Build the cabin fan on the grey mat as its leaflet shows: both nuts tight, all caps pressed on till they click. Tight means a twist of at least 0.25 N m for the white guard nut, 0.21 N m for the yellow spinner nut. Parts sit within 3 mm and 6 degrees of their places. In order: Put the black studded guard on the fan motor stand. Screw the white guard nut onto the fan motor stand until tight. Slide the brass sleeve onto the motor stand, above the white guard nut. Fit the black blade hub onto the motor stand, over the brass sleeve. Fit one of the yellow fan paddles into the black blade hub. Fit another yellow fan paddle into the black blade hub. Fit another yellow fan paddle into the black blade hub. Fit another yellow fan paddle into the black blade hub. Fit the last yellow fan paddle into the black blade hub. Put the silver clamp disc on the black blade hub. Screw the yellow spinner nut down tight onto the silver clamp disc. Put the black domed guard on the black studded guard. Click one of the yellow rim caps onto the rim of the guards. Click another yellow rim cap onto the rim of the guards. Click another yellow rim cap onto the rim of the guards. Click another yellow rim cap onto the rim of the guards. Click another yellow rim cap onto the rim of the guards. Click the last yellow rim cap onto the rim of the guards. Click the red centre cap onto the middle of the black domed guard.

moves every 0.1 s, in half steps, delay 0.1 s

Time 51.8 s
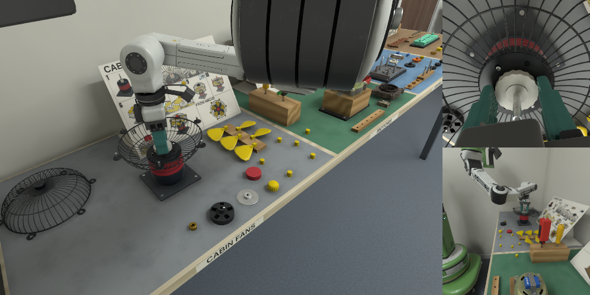C537 R455606396500600500480500598051e537559392

hold
hold
R500490500
R500476500
R502454500
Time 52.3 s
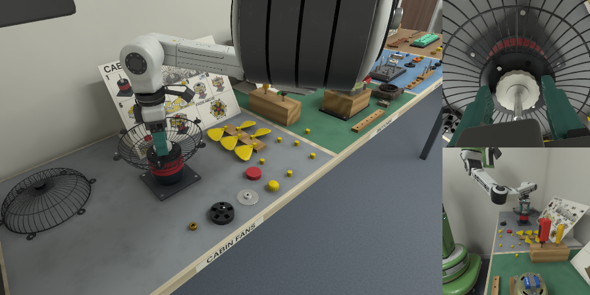C537 R455605396499600500480500598056e537558393

R502430500
R503418490500494500474e499436528
R508418477500482500500e507412533
R521434452500472500500e519406528
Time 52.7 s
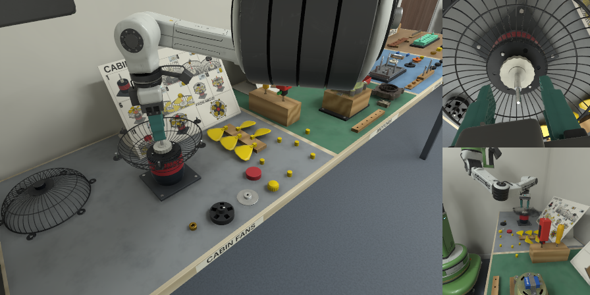C537 R455591395499600501476499597043e537545398

R536458421498466498500e527442513
R546480398498464500500e526484496
R549496386498462500500e523498494
R549514386500460500500e518484500
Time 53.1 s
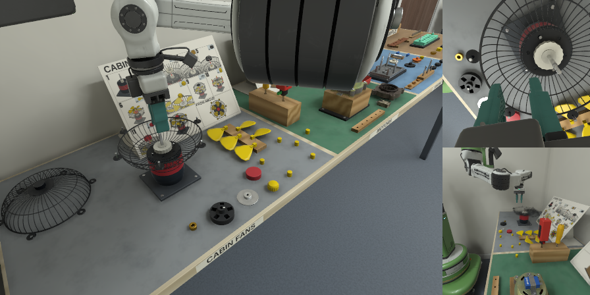C537 R463583378499600500454499589030e542538399

R548532392500460500500e512488499
R541556409498462500500e507518493
R531584429498462498500
R521606452498460498500e510568477
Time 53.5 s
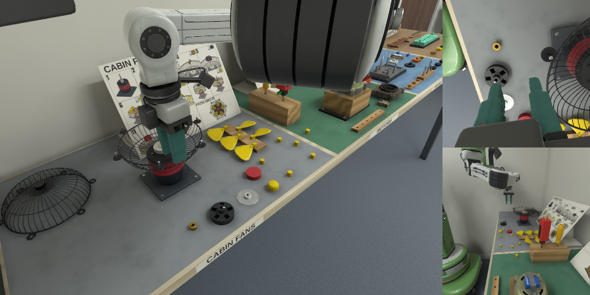C537 R472592357500600501431499572030e544540398

R513616471498460500500e515566471
R505612484500466502500
R503598492500476500500
R500576498500486500500
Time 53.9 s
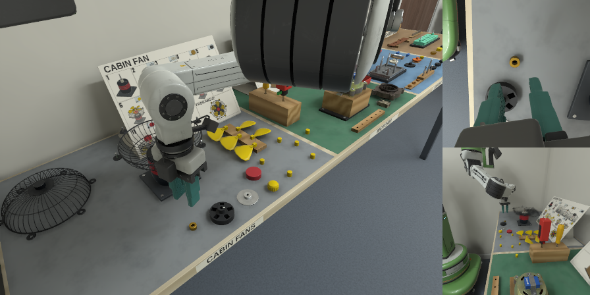C537 R475615352500600500414500552030e546551393

R500554500500494500500
R500530500
R500512500
R500502500
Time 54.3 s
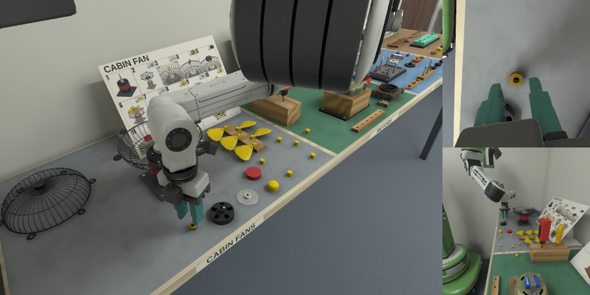C537 R475626352500600500412500548030e546554392

hold
hold
R502514500
R502528502
R502534502
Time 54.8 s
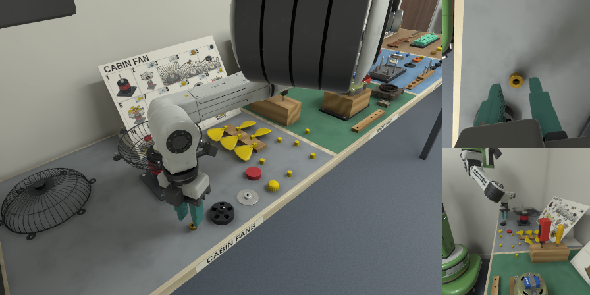C537 R475628352500600500412500548030e546555391

R500530500500500500479
R500520500
R500508500
hold
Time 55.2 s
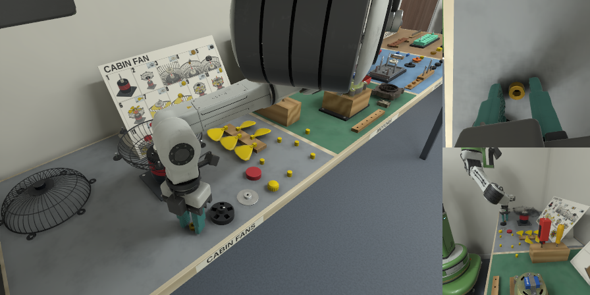C537 R475633352500600500412500548030e546557390

hold
hold
hold
hold
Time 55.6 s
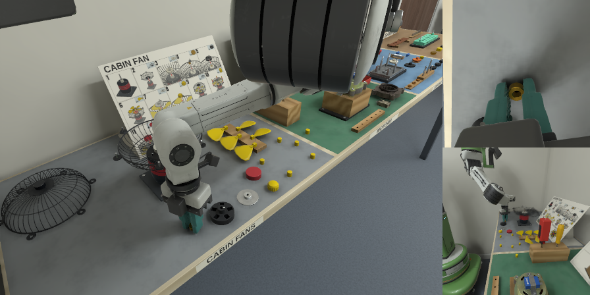C537 R475633352500600500412500548017e546557390

hold
R500484500
R500462500
R500430500500498500500
R500404502500496500500
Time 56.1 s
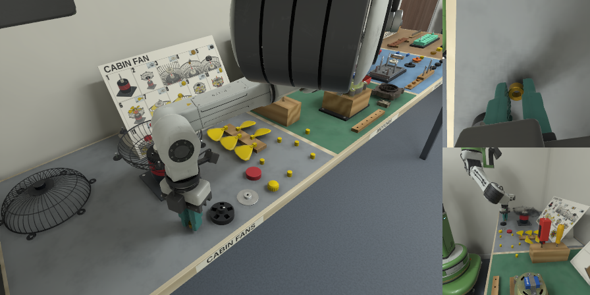C537 R475628352500600500412500548017e546554392

R497384510500494500500
R492376519500494500500
R484378537500494500500
R477388556500494498500
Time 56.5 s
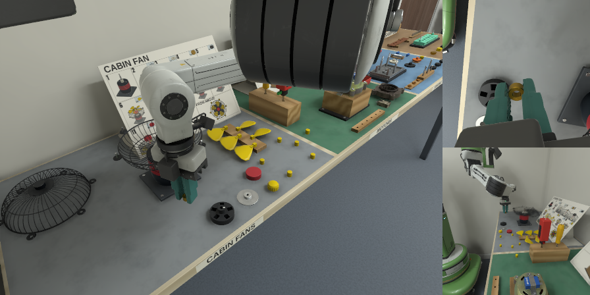C537 R474604355499600500410499544017e545541397

R464412579500494498500
R455434598500494500500
R449452612500494502500
R449464616500494502500
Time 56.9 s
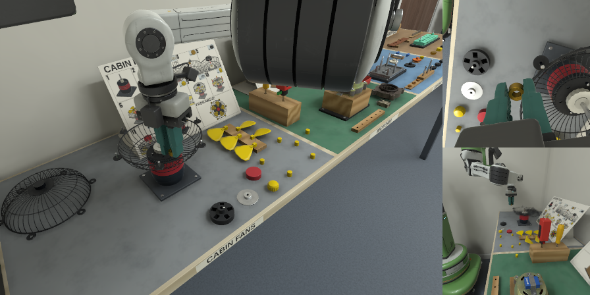C537 R466586372500600500408500540017e543528401

R452480608500494500500
R457494594
R470508565502496500500
R485518535
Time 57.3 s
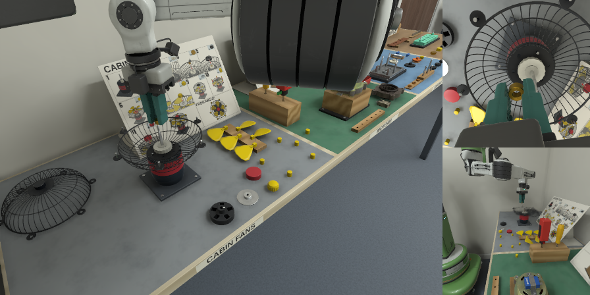C537 R456583393500600499407501537017e538525402

R495516512
R500508504
R500502502
hold
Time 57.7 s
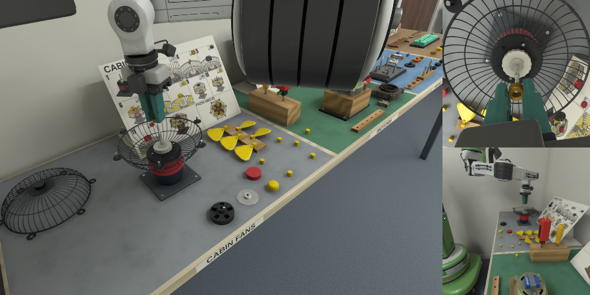C537 R455586396500600500407500536017e537526402

hold
hold
R500510498
R500522498
R500538500
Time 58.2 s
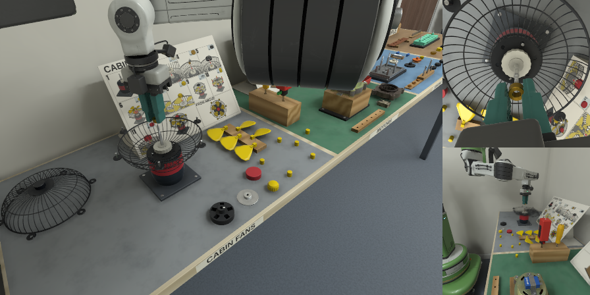C537 R455587396500600500407500536017e537527402

R500550500
R500558500
R500558500
R500548498
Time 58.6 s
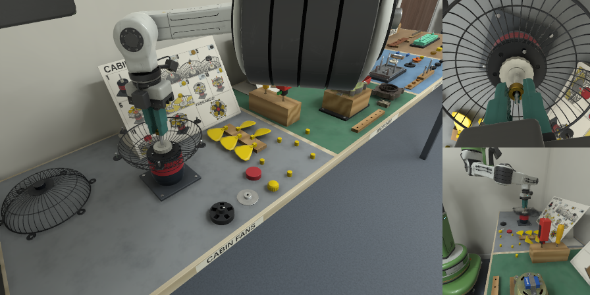C537 R455598396500600500407500536017e537533401

R500532498
R500514500
hold
R500500500
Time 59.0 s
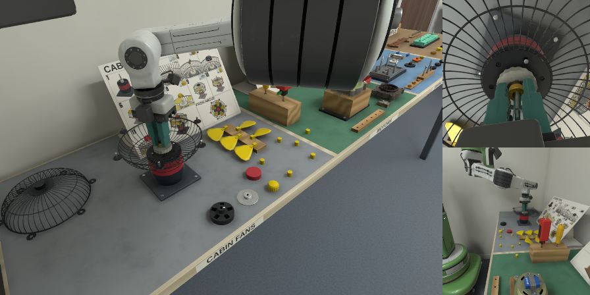C537 R455604396500600500407500536017e537536401

hold
hold
R500500500500500500510
hold
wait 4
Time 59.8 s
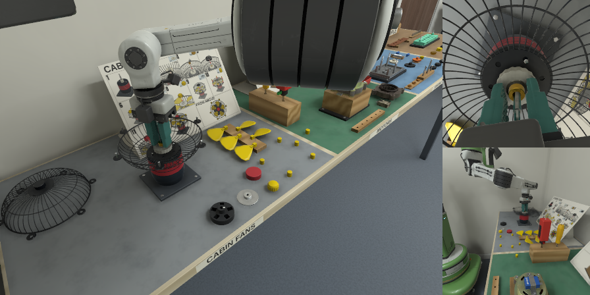C537 R455604396500600500407500536027e537536401

R500492500
R500476500
R502452500500496500500e504482502
R502428498500488500500
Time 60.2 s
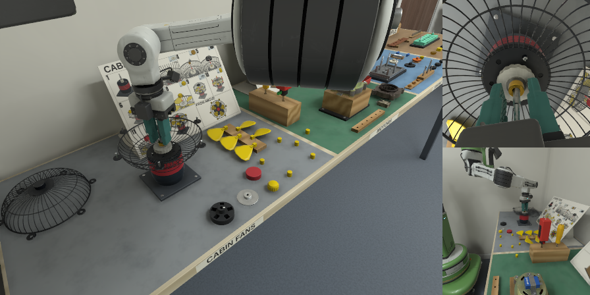C537 R455599396500600500406500535027e537534401

R510418497500470500540
R526418496500446500540
R555436493500426500540
R582466484500414500540
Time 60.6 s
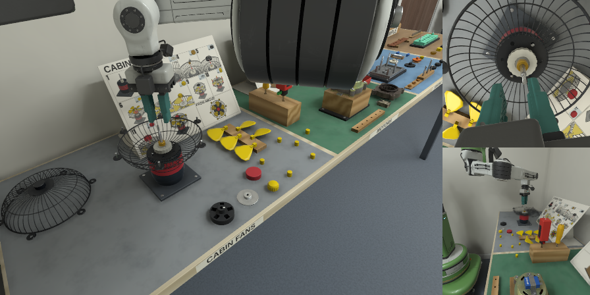C537 R461583395500600500400500500027e543523401

R599502469500408500540
R603528456500400500538
R592542436498396498500e589518454
R578550419498396498500e570518458
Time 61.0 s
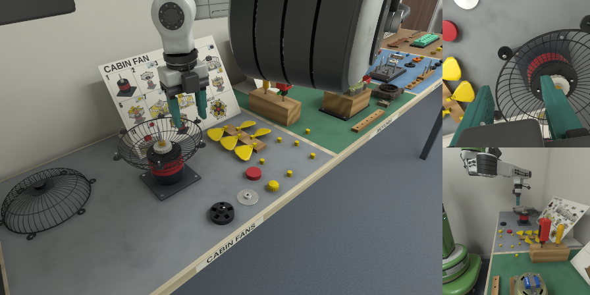C537 R481587387500600500424500435063e563523393

R559556409500396500500e549516467
R543564404500394500500
R529576410500394500500
R517592425500396500500
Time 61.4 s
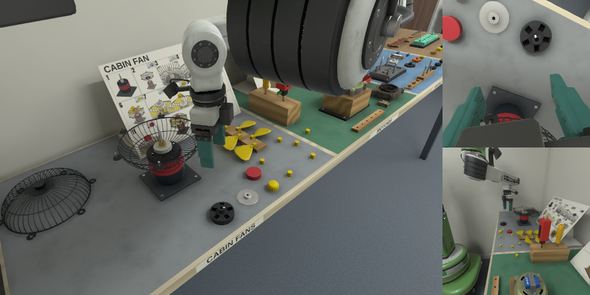C537 R491601367500600501490501400074e570527388

R509596447498410500500
R505590470498434498500
R501574490500462498500
R500554498500484500500
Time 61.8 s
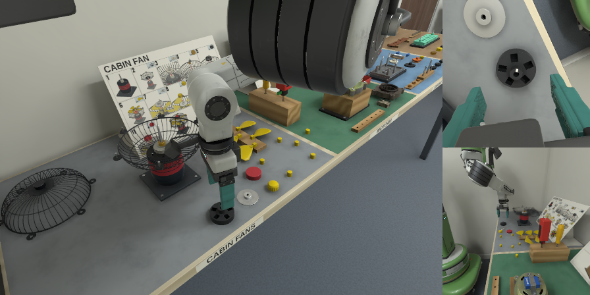C537 R492620360500600500539500408074e564533391

R500530500
R500512500
hold
hold
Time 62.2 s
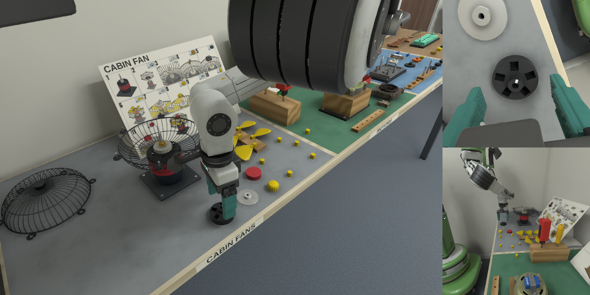C537 R492624360500600500541500409074e563536390

hold
R500508500
R498520502e501518494
R498532502
R498536500
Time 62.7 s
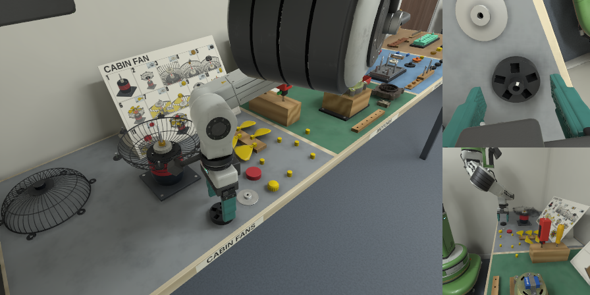C537 R492628360500600500541500409074e563539389

R498532498
R500522500500500500476
R502512500
R500506500
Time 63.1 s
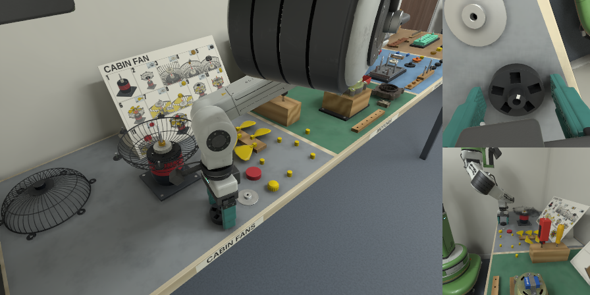C537 R492633360500600500541500409074e563542389

hold
hold
hold
hold
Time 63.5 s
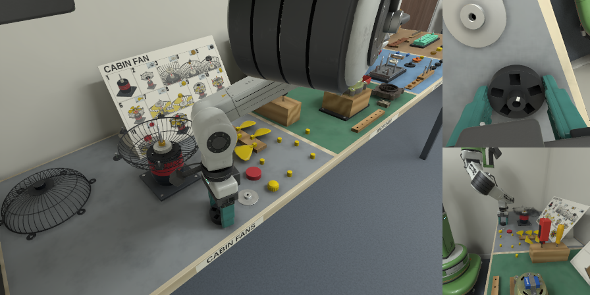C537 R492633360500600500541500409059e562542389

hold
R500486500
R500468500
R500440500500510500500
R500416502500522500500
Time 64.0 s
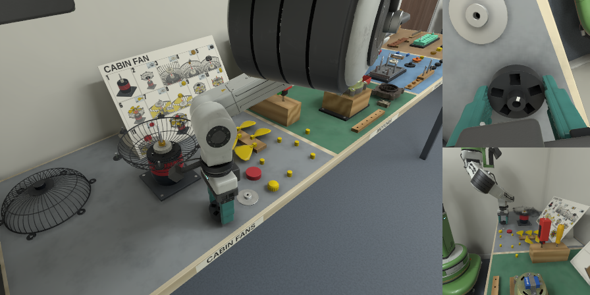C537 R492627360500600500538500408059e563538390

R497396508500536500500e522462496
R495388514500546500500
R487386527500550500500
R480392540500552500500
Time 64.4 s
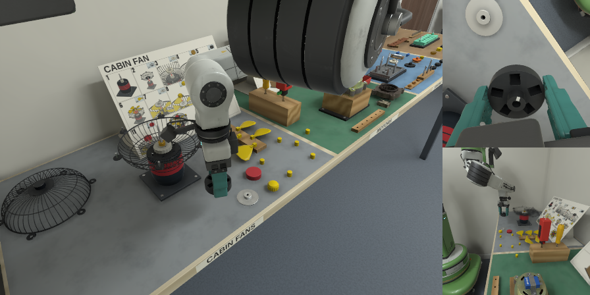C537 R490604364499600500509500400060e567529389

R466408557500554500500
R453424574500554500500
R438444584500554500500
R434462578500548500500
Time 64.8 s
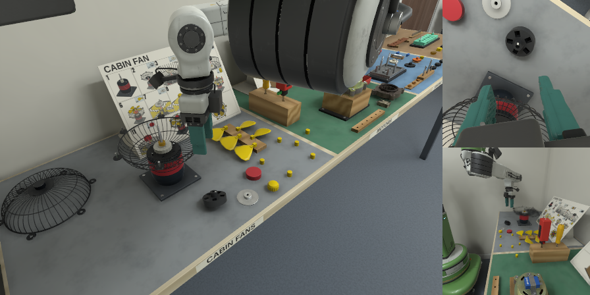C537 R481588378500600500471500404050e562522394

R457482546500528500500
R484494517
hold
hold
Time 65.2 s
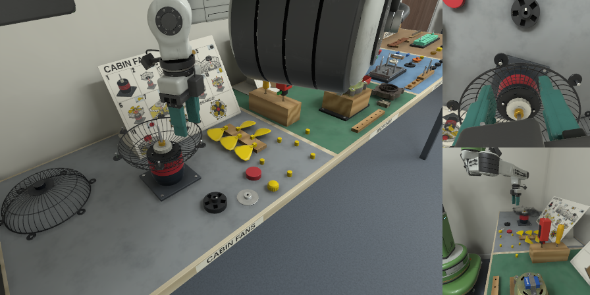C537 R475585384500600500459500409050e557521396

R493492491500478500524
R486484481500454500500
R471490463500426500500
R461502450500404500500
